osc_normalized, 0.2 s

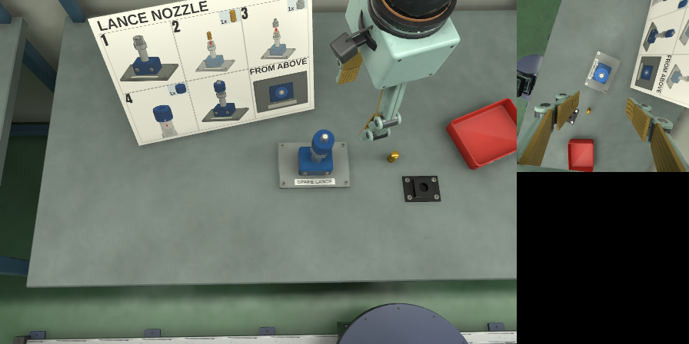R 586 294 271, 0 -1 -100, 97 25 0, 100. Camera 276 473 894, 30 -1 -96, -3 -100 0

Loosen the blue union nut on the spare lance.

[-0.019, 0.090, -0.009, 0.002, -0.001, -0.465, -0.13]
